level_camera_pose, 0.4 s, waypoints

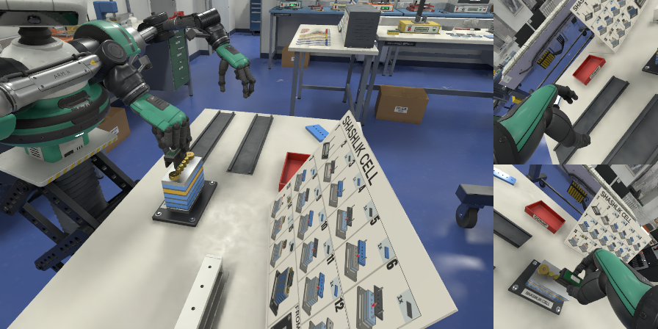R -161 335 571, 0 100 -1, 97 -1 -23, 10, tips 15 29 124, 15 63 125, 7 44 64, -10 41 57, -22 41 52. L -39 313 913, 0 100 -1, -84 1 54, 77, tips 15 -1 124, 24 -93 126, 6 -93 125, -10 -40 66, -21 -39 60. Base. Camera 496, 0 54 84, 100 0 0
R460584393500600499597499477010t500500500i500500500m500500500r500500500l500500500 L490578478500600499416501554077t500500500i500500500m500500500r500500500l500500500 B500500500

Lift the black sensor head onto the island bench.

R450583372500600499597500478000t503532487i507467484m500501498r499502498
